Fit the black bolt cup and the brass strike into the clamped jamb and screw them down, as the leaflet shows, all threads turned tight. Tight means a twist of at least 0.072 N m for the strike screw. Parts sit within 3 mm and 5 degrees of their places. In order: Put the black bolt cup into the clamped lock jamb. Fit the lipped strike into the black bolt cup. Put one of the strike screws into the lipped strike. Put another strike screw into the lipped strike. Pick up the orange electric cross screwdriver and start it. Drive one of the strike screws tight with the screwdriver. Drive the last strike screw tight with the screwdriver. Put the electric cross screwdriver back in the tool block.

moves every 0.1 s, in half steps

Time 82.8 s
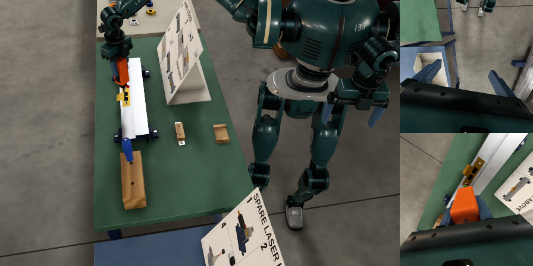C547 R431717523501600499557500582042e491629554 L599673418500600501600500492110e671629439

hold
hold
hold
hold
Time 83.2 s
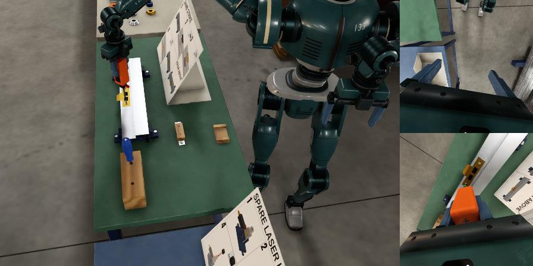C547 R431717523501600499557500582042e491629554 L599673418500600501600500492110e671629439

hold
hold
hold
hold
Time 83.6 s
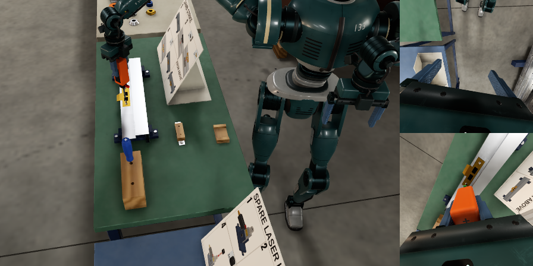C547 R431717523501600499557500582042e491629554 L599673418500600501600500492110e671629439

hold
hold
hold
hold
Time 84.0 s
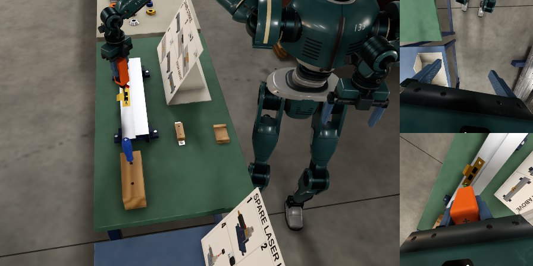C547 R431717523501600499557500582042e491629554 L599673418500600501600500492110e671629439

hold
hold
hold
hold
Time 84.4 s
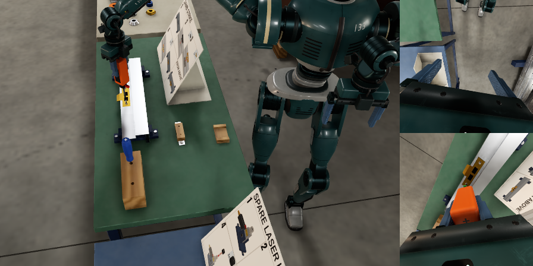C547 R431717523501600499557500582042e491629554 L599673418500600501600500492110e671629439

hold
hold
hold
hold
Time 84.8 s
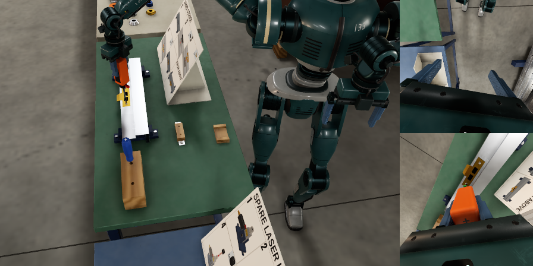C547 R431717523501600499557500582042e491629554 L599673418500600501600500492110e671629439

hold
hold
R500506500
hold
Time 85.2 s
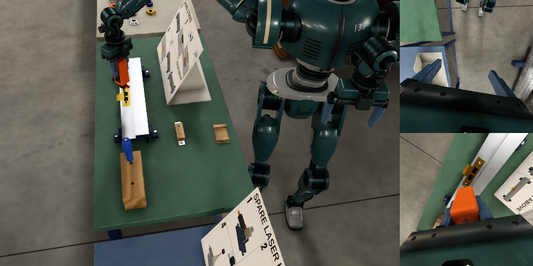C547 R431717523501600499557500582042e491629554 L599673418500600501600500492110e671629439

hold
hold
hold
hold
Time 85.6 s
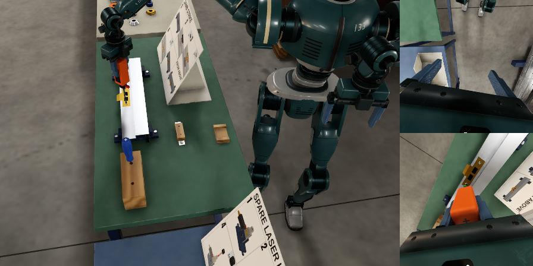C547 R431717523500600499557500582042e491629554 L599673418500600501600500492110e671629439

hold
hold
hold
hold
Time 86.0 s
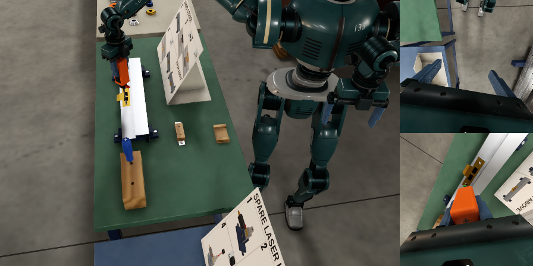C547 R431717523500600499557500582042e491629554 L599673418500600501600500492110e671629439

hold
hold
hold
hold
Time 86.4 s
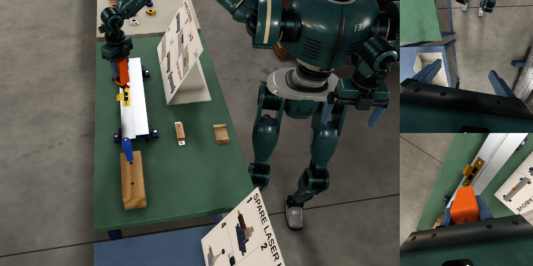C547 R431717523500600499556500583042e491629554 L599673418500600501600500492110e671629439

R498500501
R498492501
R498482501
R500472500
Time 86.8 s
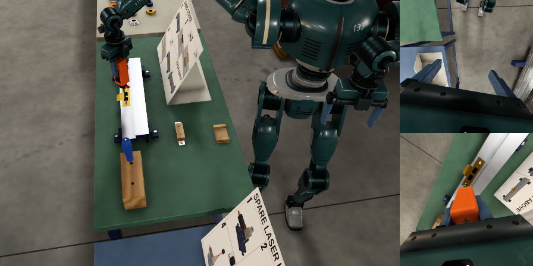C547 R431717523501600499556500583042e491628554 L598674418500600501600500492110e671630439

R500464500
R503472501
hold
hold
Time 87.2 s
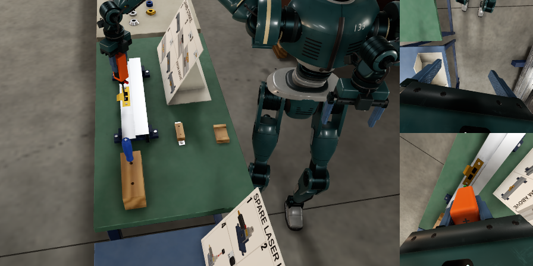C547 R431712523500600500557500582042e492626554 L599673418500600501600500492110e671629439

hold
hold
hold
hold
R502504499
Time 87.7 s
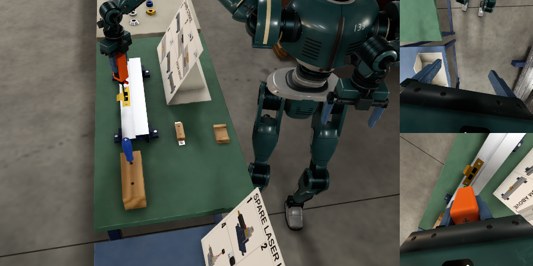C547 R431712523500600500557500582042e492626554 L599673418500600501600500492110e671629439

R502508499
R503514501
R503518501
R502518499
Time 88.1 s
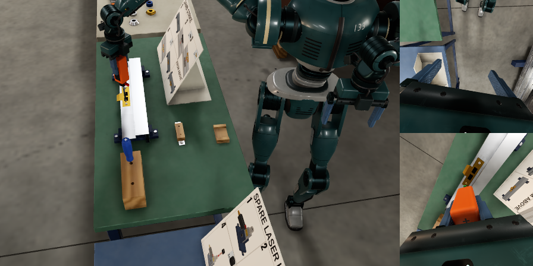C547 R431715523500600500557500582042e492627554 L599673418500600501600500492110e671629439

R500512500
R498510501
R500510500
hold
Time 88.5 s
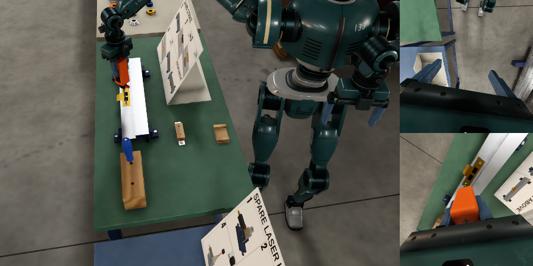C547 R431717523500600499557500582042e491628553 L599673418500600501600500492110e671629439

R500510500
hold
hold
hold
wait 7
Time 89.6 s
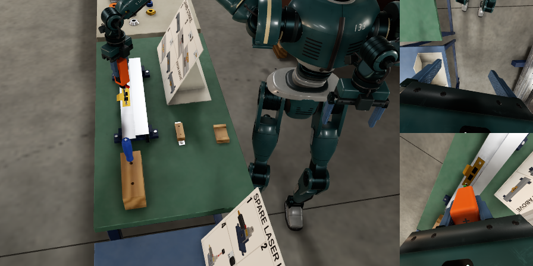C547 R431717523500600499557501582042e491628554 L599673418500600501600500492110e671629439

hold
hold
hold
hold
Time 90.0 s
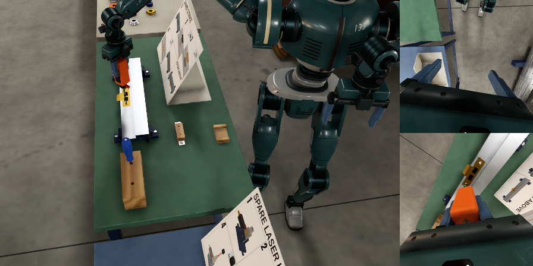C547 R431717523500600500555500583042e491628554 L599673418500600501600501492110e671629439

hold
hold
hold
R498504501
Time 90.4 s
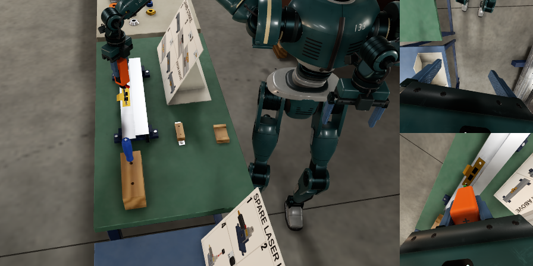C547 R431717523500600500555500584042e491628554 L599673418500600501600500492110e671629439

R498496501
R498480508
R496460521
R492438552
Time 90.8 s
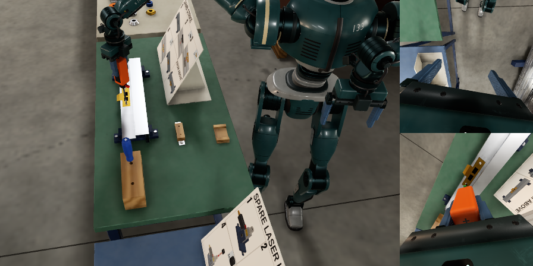C547 R430716525501600498556501583042e492628555 L598674418500600501600500492110e671630440

R487424583
R489466593503502501500
R481508589
R485524565
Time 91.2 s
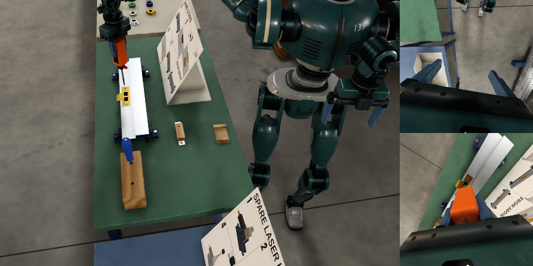C547 R428709542500600500557500582042e496627560 L599673418500600501600500492110e671629439

R494522536
R500512516
R500504504
hold
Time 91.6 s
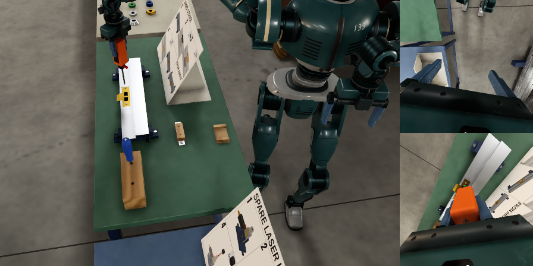C547 R427712547500600500557500582042e495629561 L599673418500600501600500492110e671629439

hold
R499502498
R497508499
R497512499
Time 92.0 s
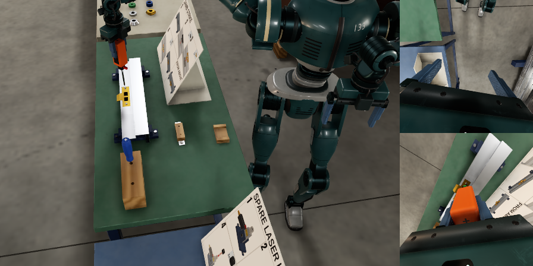C547 R426714547500600500557500582042e495630561 L599673418500600501600500492110e671629439

R497512499
R500512500
R500512500e495512503
R502508499
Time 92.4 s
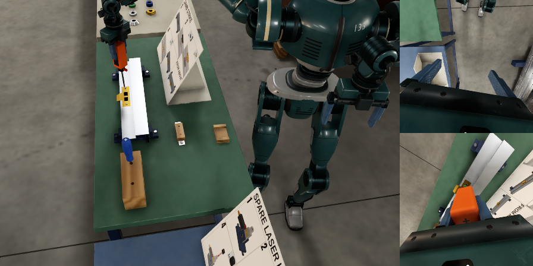C547 R426716546500600500557500582042e494631561 L599673418500600501600500492110e671629439

hold
R500510500
hold
hold
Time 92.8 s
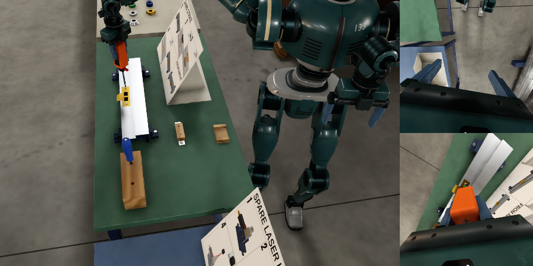C547 R427716547501600500557499582042e494632561 L599674418500600501600501492110e671629439

hold
hold
hold
hold
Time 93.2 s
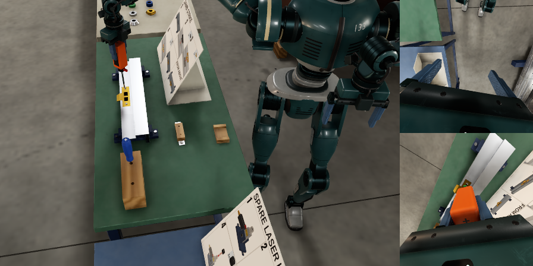C547 R426716546500600499557501582042e494632561 L599674418500600501600500492110e671629439

hold
hold
hold
hold
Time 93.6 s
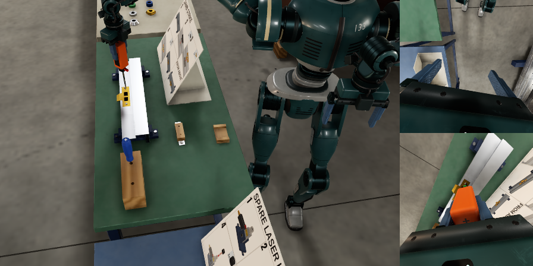C547 R427716546502600500557499582042e494632561 L599673418500600501600500492110e671629439

hold
hold
hold
hold
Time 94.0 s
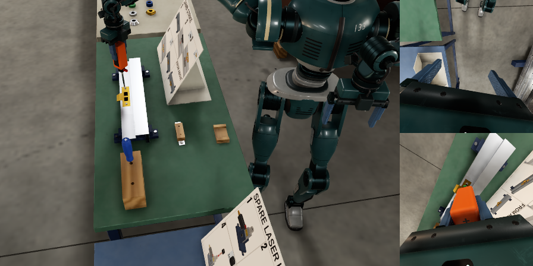C547 R426716546500600499557501582042e494632561 L599673418500600501600500492110e671629439

hold
R500508500
hold
hold
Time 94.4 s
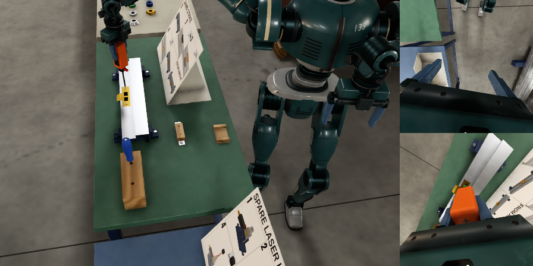C547 R427716547501600501557499582042e494632561 L599673418500600501600500492110e671629439

hold
hold
hold
hold
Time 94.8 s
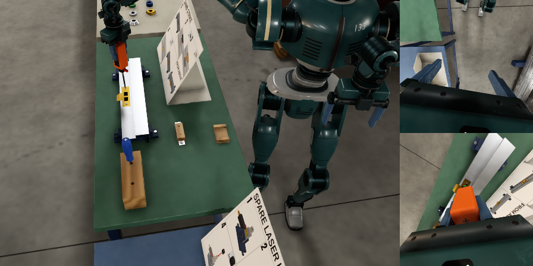C547 R427716546501600499557500582042e494632561 L599673418500600501600500492110e671629439

hold
hold
hold
hold
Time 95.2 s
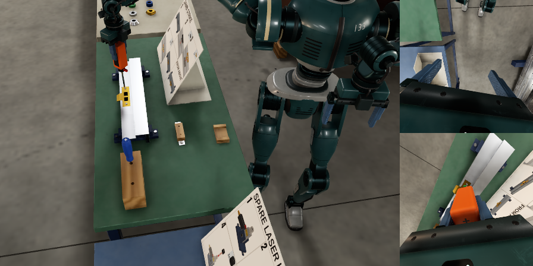C547 R426716547500600500557500582042e494632561 L599673418500600501600500492110e671629439

hold
hold
hold
hold
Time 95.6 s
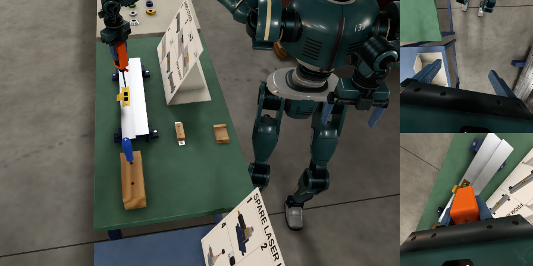C547 R427716547501600500557499582042e494632561 L599673418500600501600500492110e671629439

hold
hold
R498502501
hold
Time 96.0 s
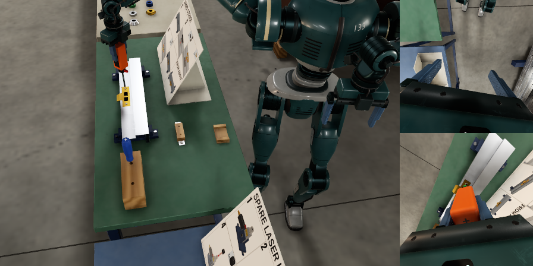C547 R426717546501600500557500582042e494632561 L599673418500600501600500492110e671629439

hold
hold
R498502501
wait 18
R498504501
hold
hold
hold
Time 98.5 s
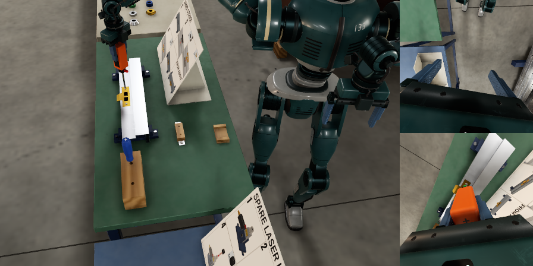C547 R427717546501600500557500582042e494632561 L599673418500600501600500492110e671629439

hold
hold
hold
hold
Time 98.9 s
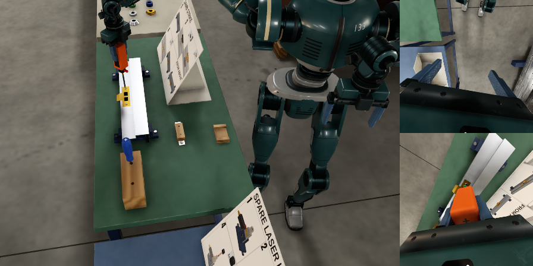C547 R427717546501600500557500582042e494632561 L599673418500600501600500492110e671629439

hold
hold
hold
hold
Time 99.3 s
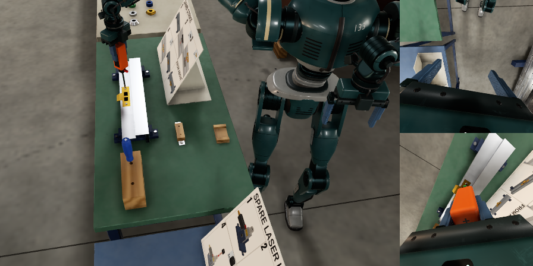C547 R427717546501600500557500582042e494632561 L599673418500600501600500492110e671629439

hold
hold
hold
hold
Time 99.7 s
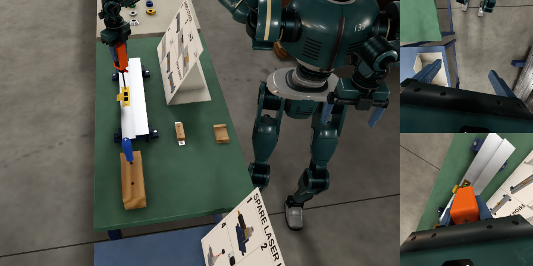C547 R427717546501600500557500582042e494632561 L599673418500600501600500492110e671629439

hold
R497504499
hold
R498506501
